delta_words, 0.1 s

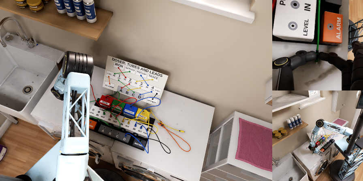R -304 1377 533, 38 88 -29, -33 -17 -93, 3, tips 0 -15 159, 30 99 175, 0 11 161, -30 99 175. Base. Camera 1401, 4 88 48, 100 -5 0

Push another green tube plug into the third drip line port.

R down 5 tipaway 0 close 3t500512492i500500500m500482488r500500500 B500500500
